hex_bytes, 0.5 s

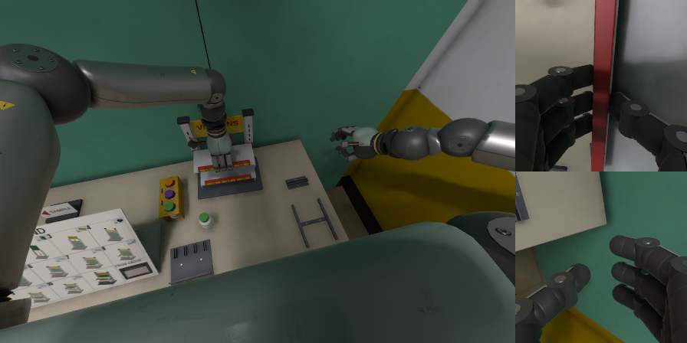R 278 503 434, -30 72 63, -10 -68 73, 16, tips 0 -18 145, 23 16 147, 0 16 147, -23 16 147. L -123 585 404, 2 99 -14, -14 14 98, 5, tips 0 13 144, 23 -11 146, 0 -10 146, -23 -10 146. Base. Camera 785, 0 84 54, 100 0 0

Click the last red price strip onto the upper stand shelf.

800800800800800800DEA8008008008008008008008008008008008008077BF8C383C80E816FFF8007EB7D18008008008007ED8138007EA80E800800800
